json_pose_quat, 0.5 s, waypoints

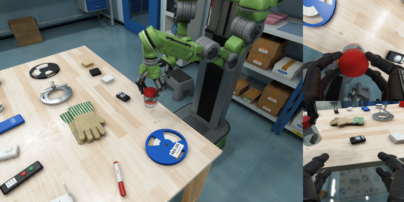R 445 -61 87, 87 -8 -49, -10 -99 -2, 100, tips 19 -58 147, 18 58 146, -18 58 147, -18 -58 147. L 587 80 134, 0 0 -100, 44 -90 0, 45, tips 20 30 146, 18 -31 146, -18 -31 146, -18 30 145. Camera 1044 635 694, -49 -58 -65, -77 64 0
{"right": {"position": [0.445, -0.061, 0.087], "rotation": [0.015, 0.861, -0.050, 0.506], "gripper": 0.100, "thumb": [0.019, -0.058, 0.147], "index": [0.018, 0.058, 0.146], "middle": [-0.018, 0.058, 0.147], "ring": [-0.018, -0.058, 0.147]}, "left": {"position": [0.587, 0.080, 0.134], "rotation": [0.002, 0.975, 0.224, -0.002], "gripper": 0.045, "thumb": [0.020, 0.030, 0.146], "index": [0.018, -0.031, 0.146], "middle": [-0.018, -0.031, 0.146], "ring": [-0.018, 0.030, 0.145]}}

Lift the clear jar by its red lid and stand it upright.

{"right": {"position": [0.438, -0.077, 0.101], "rotation": [0.008, 0.895, -0.053, 0.443], "thumb": [0.018, -0.059, 0.147]}, "left": {"position": [0.629, 0.186, 0.133], "rotation": [-0.001, 0.946, 0.323, -0.001], "gripper": 0.030, "thumb": [0.018, 0.003, 0.136], "index": [0.022, 0.011, 0.127], "middle": [-0.014, 0.011, 0.127], "ring": [-0.014, -0.011, 0.127]}}
